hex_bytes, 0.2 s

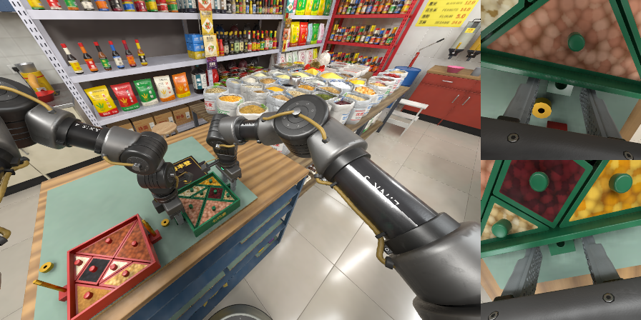R -48 525 441, 0 100 0, -63 0 77, 46. L -224 525 298, 0 100 0, 63 0 -77, 46. Base. Camera 572, 0 66 75, 100 0 0

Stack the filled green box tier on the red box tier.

7FE80288A8008008009407FD807884800800800946800800800
